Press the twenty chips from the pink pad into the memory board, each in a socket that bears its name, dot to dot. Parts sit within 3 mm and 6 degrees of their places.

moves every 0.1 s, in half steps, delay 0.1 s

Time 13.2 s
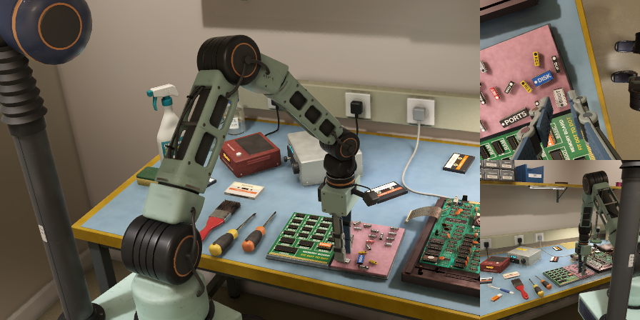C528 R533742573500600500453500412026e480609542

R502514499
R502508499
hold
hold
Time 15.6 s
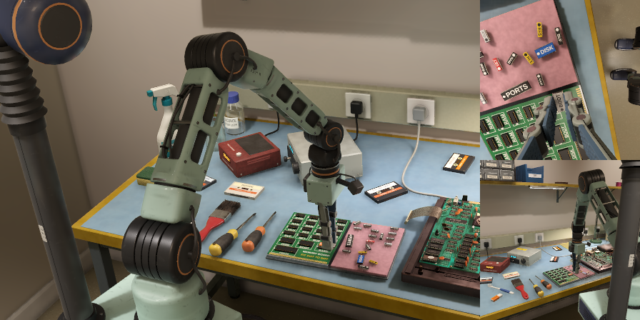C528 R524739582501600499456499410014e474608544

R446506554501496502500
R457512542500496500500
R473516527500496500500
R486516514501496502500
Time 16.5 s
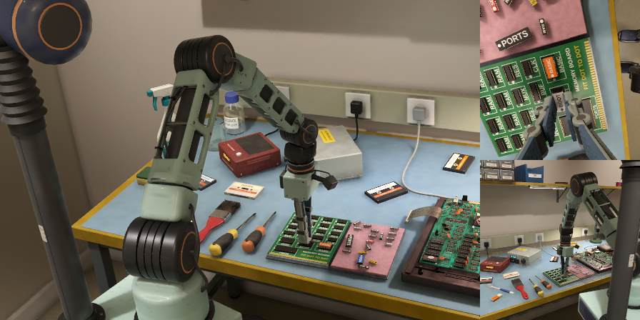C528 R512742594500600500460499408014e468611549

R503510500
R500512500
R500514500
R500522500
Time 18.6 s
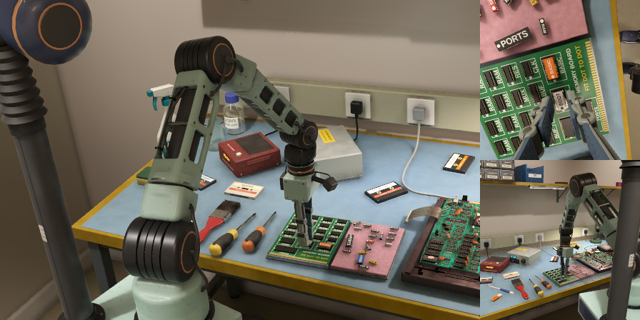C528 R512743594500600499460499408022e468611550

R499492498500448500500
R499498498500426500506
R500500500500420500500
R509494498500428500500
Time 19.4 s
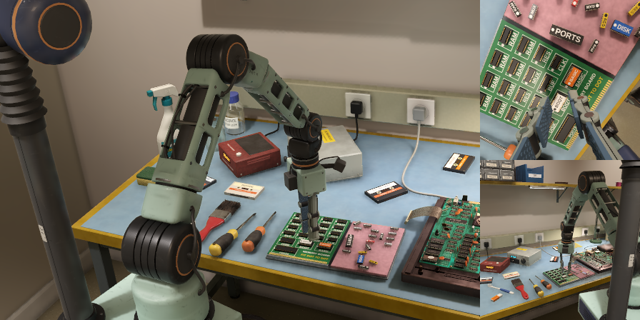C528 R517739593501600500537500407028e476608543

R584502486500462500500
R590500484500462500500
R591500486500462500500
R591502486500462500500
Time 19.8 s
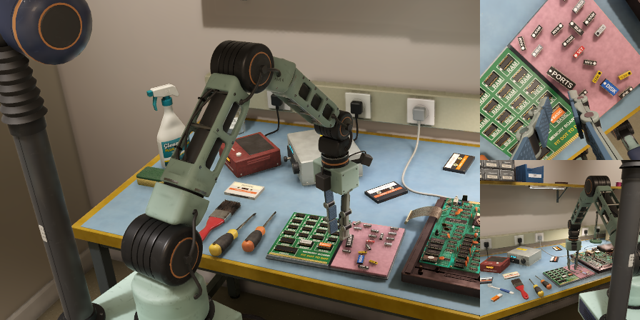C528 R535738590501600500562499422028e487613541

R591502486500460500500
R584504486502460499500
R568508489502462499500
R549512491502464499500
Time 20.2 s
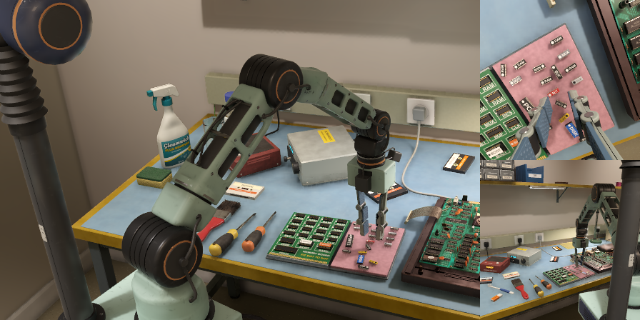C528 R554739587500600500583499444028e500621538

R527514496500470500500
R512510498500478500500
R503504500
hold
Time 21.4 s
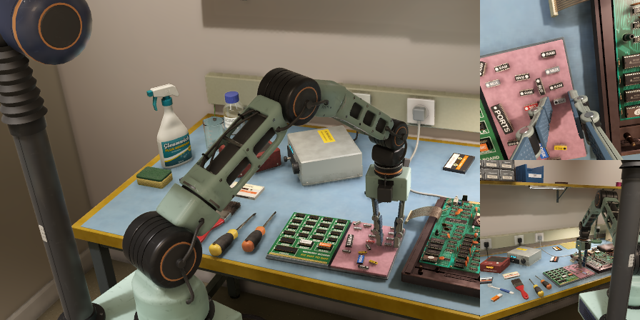C528 R561745586500600500594500465028e506627536

hold
R500500500500500500472
hold
hold
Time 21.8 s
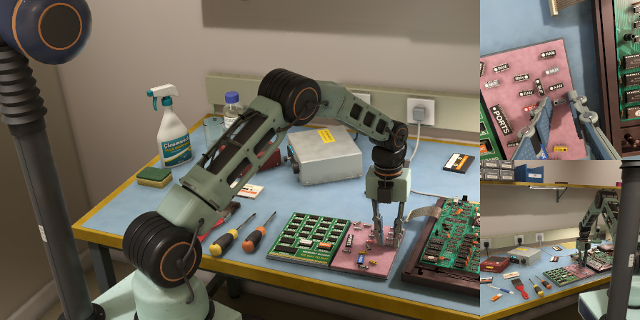C528 R562745586500600500594500465022e506628537

hold
hold
hold
hold
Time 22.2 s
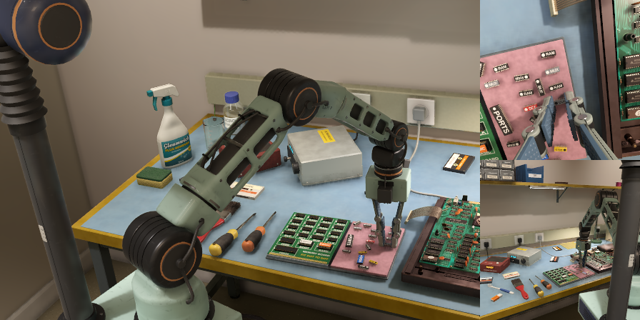C528 R562745586500600500594500465017e506628537

hold
R500486500
R497472500
R484468505
R468474511500502500500
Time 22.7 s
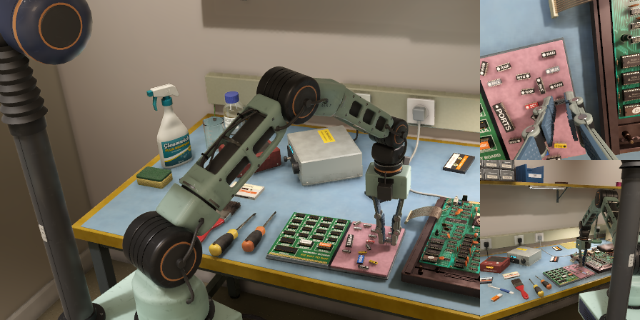C528 R561742586501600500594499465017e505626536

R445486518
R425496522500502500500
R409500527500504500500
R404500528
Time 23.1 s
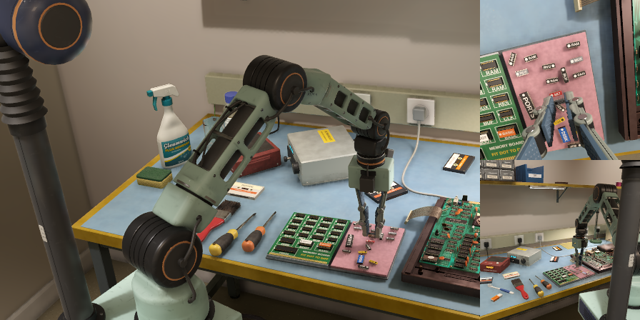C528 R550739589501600500593499464017e499619537

R416506526498502501500
R437512520498502501500
R459516513501502502500
R478514508501502502500
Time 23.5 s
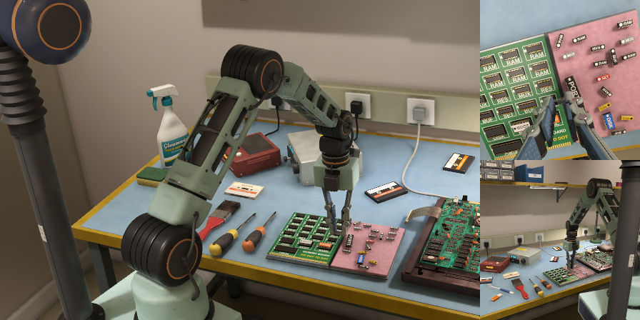C528 R532740595501600499592499461017e490615541

R491510502
hold
hold
hold
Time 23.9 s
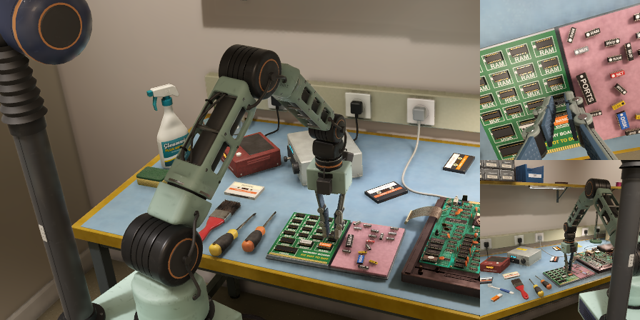C528 R529742596500600500592500461017e489615542

R500504500
R500510500
R500512500
R500514500
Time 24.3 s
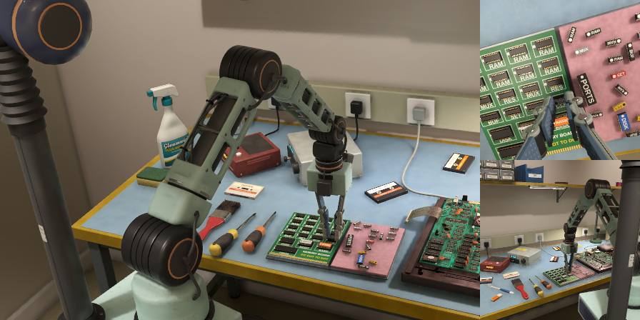C528 R529744596500600500592500461017e489616542

R500522500
R500534500
R500540500
R500540500
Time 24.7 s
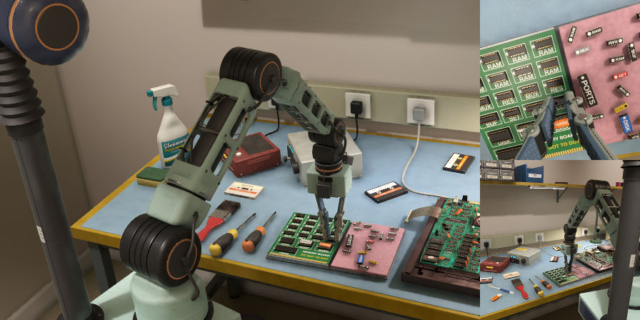C528 R529745596501600501592499461017e490617543

R500526500
R500510500
R500502500
R500494500
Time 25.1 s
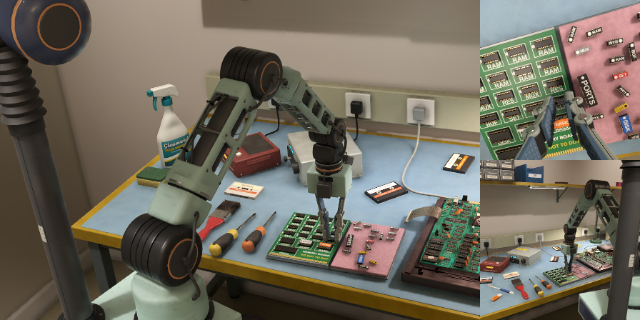C528 R529745596500600500592500461016e490617543

hold
hold
R500494500500500500510
R500494500500500500506
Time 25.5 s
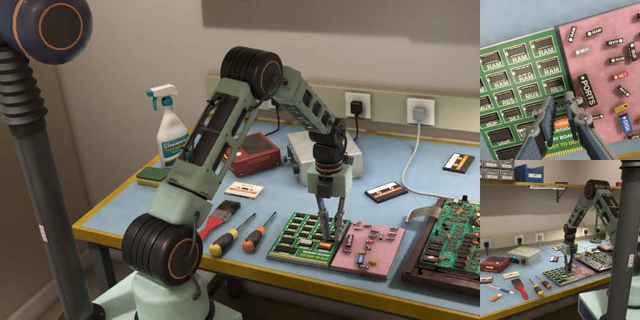C528 R529745596500600500592500461016e490616542

hold
hold
R500500500
R500490500
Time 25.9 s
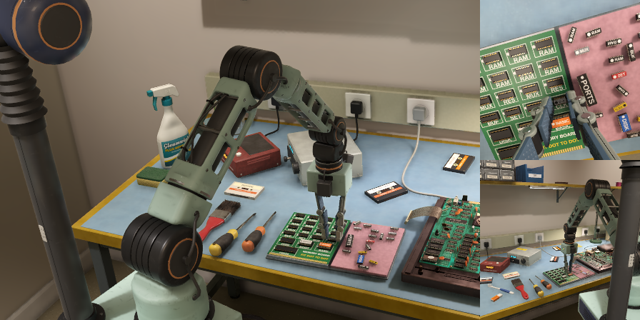C528 R529744596500600500592500461023e490616542

R503482500
R514476502
R529476505500500500508
R549484507
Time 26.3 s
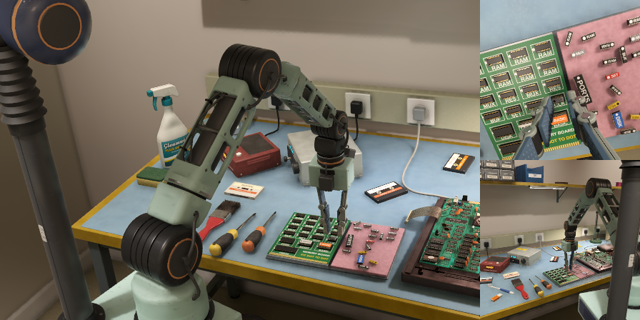C528 R531740596500600500592500461023e489615541

R567496510
R581502512
R589502516
R591500514
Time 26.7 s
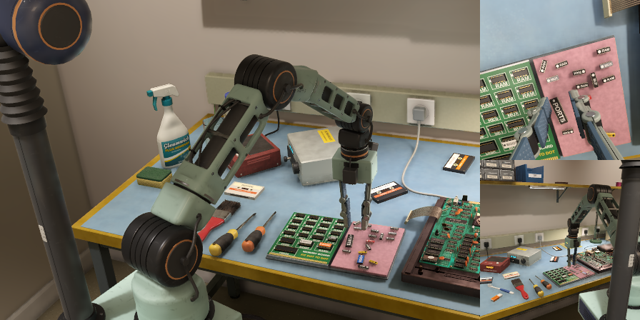C528 R546738598500600500592500461031e496621542

R588502514
R576508511
R559512509
R539512507
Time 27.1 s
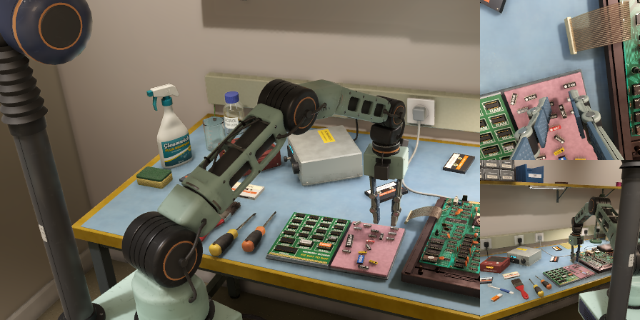C528 R564739601500600500592500461031e505635544

R521512504
R510508502
hold
hold
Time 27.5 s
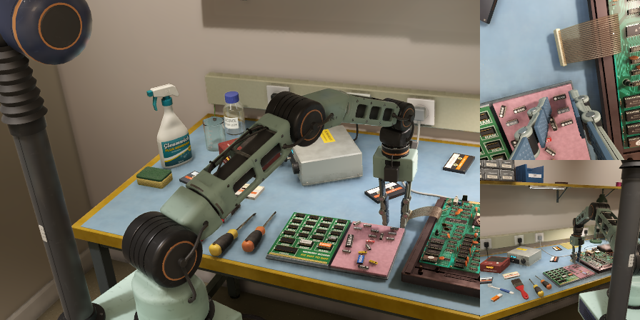C528 R569741602500600500592500461031e508642545

R498500501
hold
hold
R500508500
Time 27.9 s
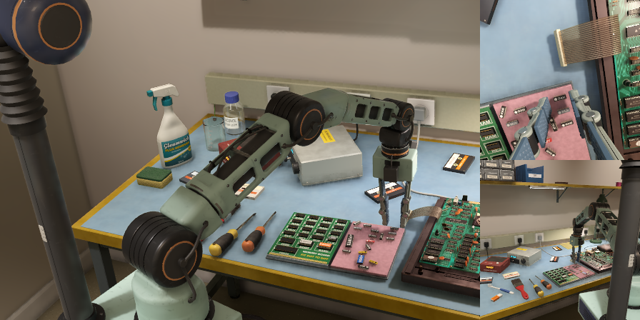C528 R568741602500600500592500461031e508642545

R500516500
R500518500
R500516500
hold
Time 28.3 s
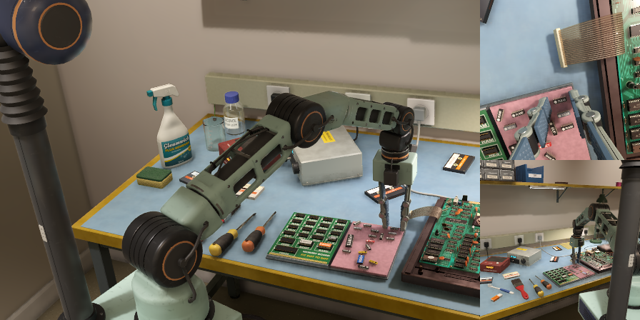C528 R568744602500600500592500461031e508643545

hold
hold
R500500500500500500469
hold
hold
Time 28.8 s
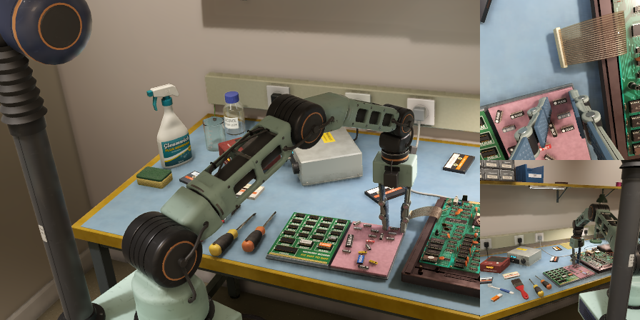C528 R568745602500600500592500461031e509644545

hold
hold
hold
hold
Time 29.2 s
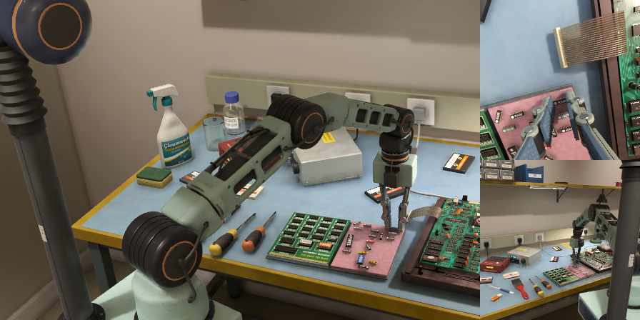C528 R568745602500600500592500461019e509644545

hold
R500486500
R498472501
R487468506
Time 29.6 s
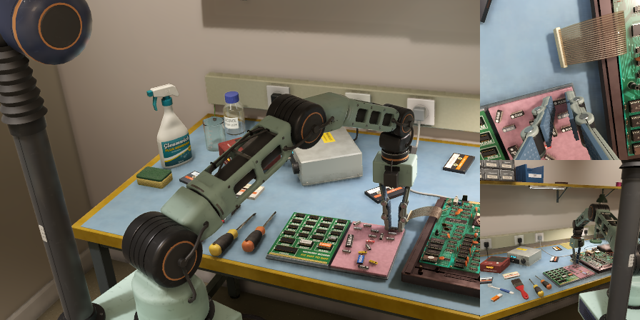C528 R569744602500600500592500461019e508644545

R470476511
R452486520
R434494527
R421500533
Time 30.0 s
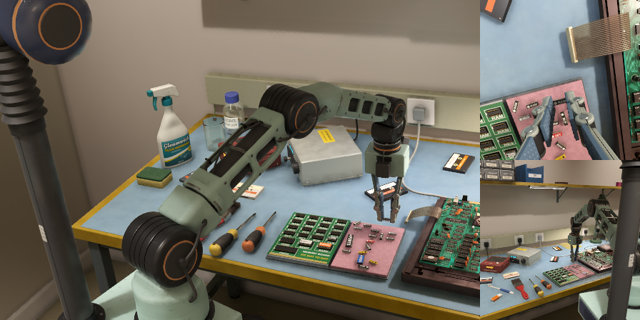C528 R562739604501600500592500461019e505637546

R414500536
R410500538
R410500538
R412500537
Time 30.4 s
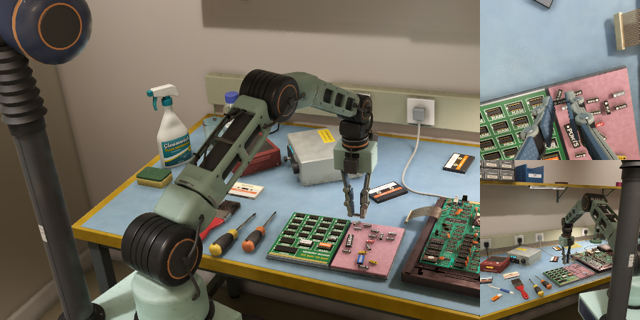C528 R544739612501600500592499461019e496630549

R412500537
R413500539
R415502538
R427506530
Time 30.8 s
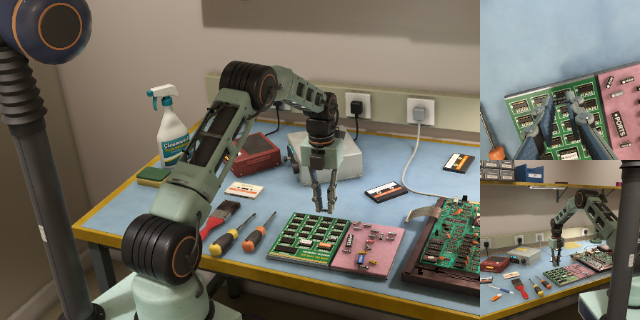C528 R525739621501600500592499461019e486627554

R443510522
R464514516
R481516508
R493510503
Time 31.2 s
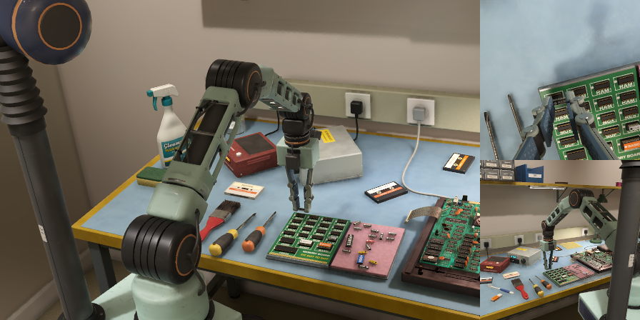C528 R512741626501600500592499461019e480627557

R498504501
hold
hold
R500504500
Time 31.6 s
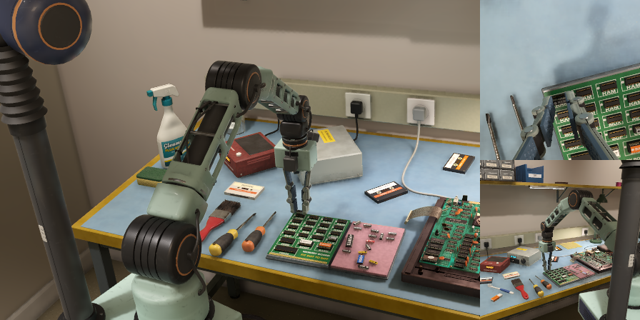C528 R511742627500600500592500461019e480627558

R500508500
R500512500
R502514499
R500522500
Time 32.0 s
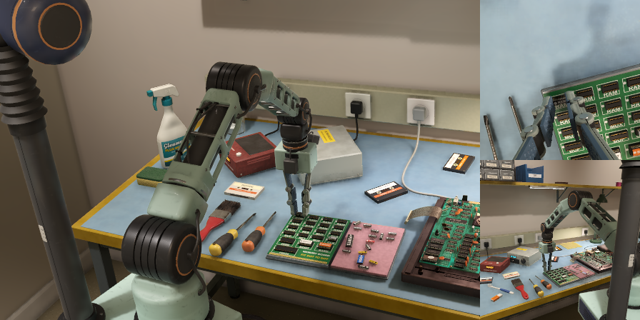C528 R511744627500600500592500461019e480628558

R500534500
R500542500
hold
R500526500
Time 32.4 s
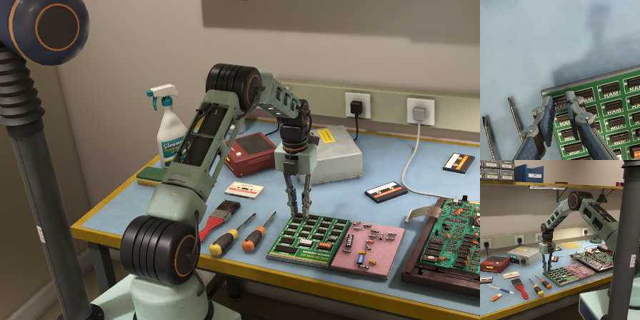C528 R511745627501600501592500461019e480629559

R500510500
R500502500
R500494500
hold
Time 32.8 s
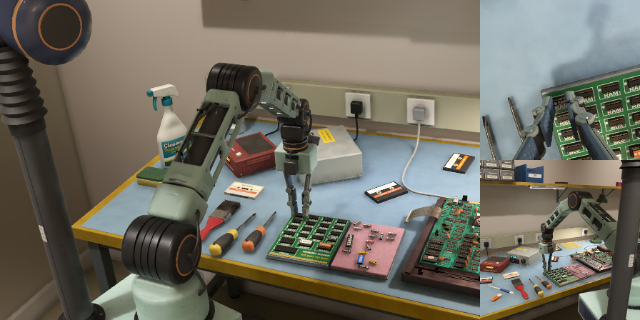C528 R511745627500600500592500461019e480629558

hold
R500494500500500500510
R500494500500500500506
hold
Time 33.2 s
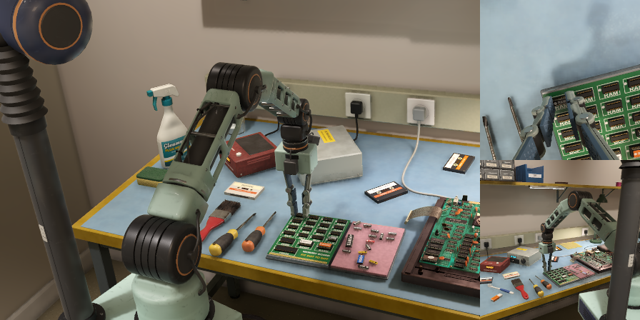C528 R511744627500600500592500461022e480629558

hold
R500496500
R500486500
R507478497
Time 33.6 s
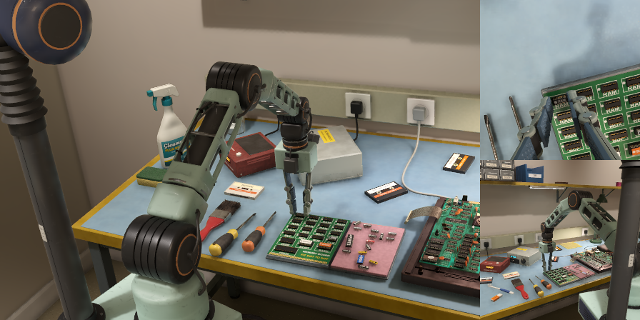C528 R511743627500600500592500461025e480628558

R520476489
R536480481500500500505
R556490473500498500500
R569500465
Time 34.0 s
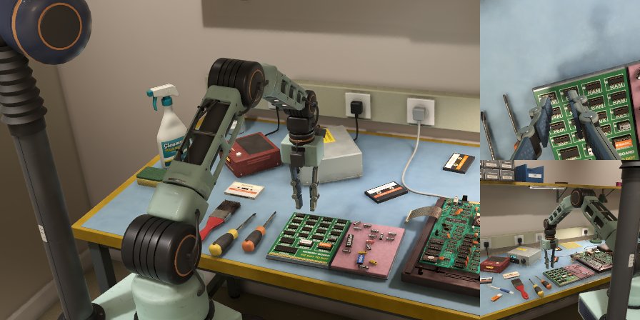C528 R517738624500600500592500461030e482625556

R581502461500498500500
R587500458
R584500458500498500500
R584502458
